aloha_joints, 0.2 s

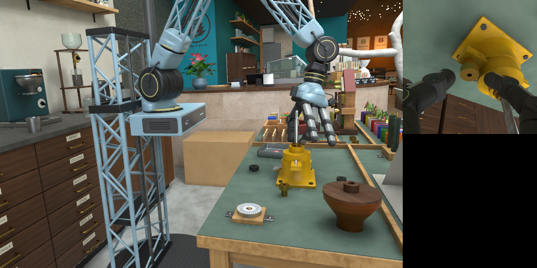R joints 19 29 15 115 -24 54 72, 573 -125 117, -25 -19 -95, 50 -86 4, 38, tips 0 -32 176, 30 124 157, 0 30 178, -30 124 157. Torso joints 480. Camera 544 -1109 349, -28 94 -21, 96 27 -6
[0.335, 0.501, 0.260, 2.002, -0.424, 0.943, 1.260, 0.25, 0.000, -0.032, 0.176, 0.030, 0.124, 0.157, 0.000, 0.030, 0.178, -0.030, 0.124, 0.157, 0.480]

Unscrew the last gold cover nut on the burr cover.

[0.332, 0.516, 0.255, 2.008, -0.436, 0.921, 1.273, 0.26, 0.000, -0.032, 0.176, 0.030, 0.124, 0.158, 0.000, 0.030, 0.178, -0.030, 0.124, 0.158, 0.480]
